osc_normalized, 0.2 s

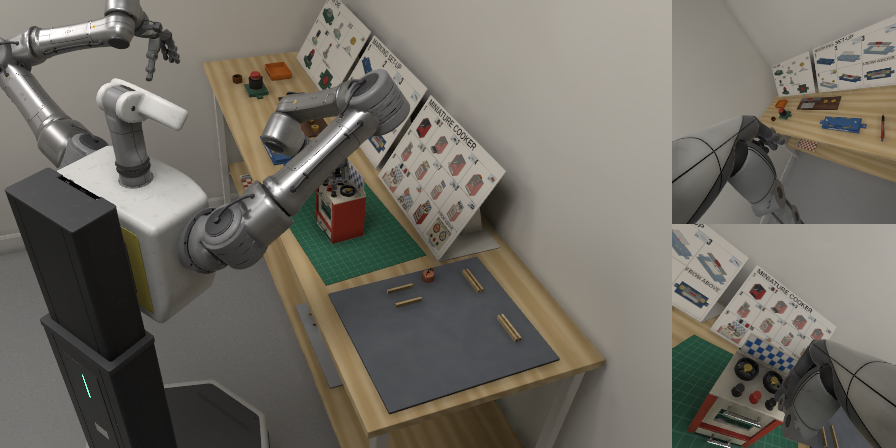R 540 -146 176, 13 -11 -99, 75 -64 17, 0, tips 22 48 87, 19 50 134, 6 47 80, -11 44 71. L 465 381 378, 0 0 -100, -95 -32 0, 104, tips 9 10 133, 25 -112 135, 6 -113 135, -11 -113 131. Base. Camera -575 -926 1148, 64 44 -63, 59 -81 3

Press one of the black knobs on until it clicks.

[-0.004, 0.004, -0.004, 0.000, 0.000, 0.000, 1.00, 0.000, 0.000, 0.000, 0.000, 0.000, 0.000, 0.000, 0.000, 0.000, 0.000, 0.000, 0.000, 0.000, 0.000, 0.000, 0.000, 0.000, 0.000, -1.00, 0.000, 0.000, 0.000, 0.000, 0.000, 0.000, 0.000, 0.000, 0.000, 0.000, 0.000, 0.000, 0.000, 0.000, 0.000]
